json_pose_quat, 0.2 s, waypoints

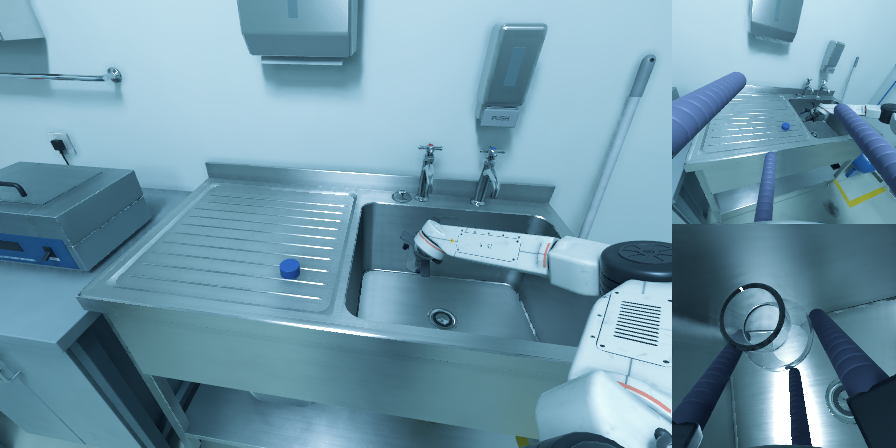R 608 -732 149, 48 -44 -75, -30 -89 33, 82. L 543 106 647, 43 -90 -7, -81 -42 41, 116. Camera 126 -54 805, 67 -49 -56, -59 -81 0
{"right": {"position": [0.608, -0.732, 0.149], "rotation": [0.208, 0.931, -0.101, 0.282], "gripper": 0.082}, "left": {"position": [0.543, 0.106, 0.647], "rotation": [0.477, 0.688, -0.248, 0.487], "gripper": 0.116}}

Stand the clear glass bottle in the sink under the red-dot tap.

{"right": {"position": [0.618, -0.741, 0.110], "rotation": [0.209, 0.930, -0.100, 0.284], "gripper": 0.069}, "left": {"position": [0.542, 0.107, 0.647], "rotation": [0.478, 0.688, -0.249, 0.487]}}
